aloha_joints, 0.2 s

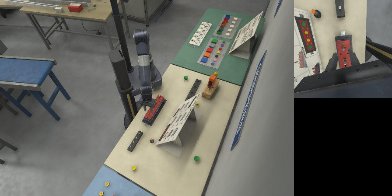R joints 111 27 107 -3 40 23, -84 -352 140, -6 -8 -99, -74 67 -1, 37. Torso joints 577. Base. Camera -300 -1100 1356, 17 57 -81, 92 -39 -9
[1.940, 0.473, 1.874, -0.048, 0.698, 0.402, 0.33, 0.577, 0.000, 0.000, 0.000]

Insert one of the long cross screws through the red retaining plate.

[2.015, 0.582, 1.710, -0.018, 0.775, 0.199, 0.34, 0.577, 0.000, 0.000, 0.000]
